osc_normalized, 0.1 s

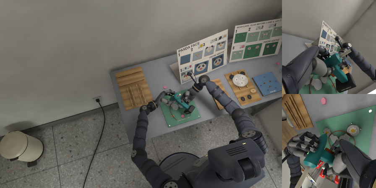R 491 -153 121, -35 94 -1, 23 7 -97, 33, tips 15 14 111, 15 80 111, 6 44 74, -10 40 66, -21 40 60. L 536 -133 145, -53 -83 -18, -82 56 -15, 35, tips 15 -24 124, 22 -74 126, 4 -75 125, -13 -75 121, -27 -71 109. Base. Camera 181 314 1440, 35 -19 -92, -50 -87 -1

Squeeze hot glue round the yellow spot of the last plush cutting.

[-0.005, -0.003, -0.005, 0.000, 0.000, 0.000, 0.74, 0.000, 0.000, 0.000, -0.003, 0.025, 0.012, 0.000, 0.000, 0.000, 0.000, 0.000, 0.000, 0.000, 0.000, 0.000, 0.001, -0.001, -0.003, 0.000, 0.000, 0.000, 0.58, 0.000, 0.000, 0.000, 0.000, 0.000, 0.000, 0.000, 0.000, 0.000, 0.000, 0.000, 0.000, 0.000, 0.000, 0.000, 0.000, 0.000, 0.000]
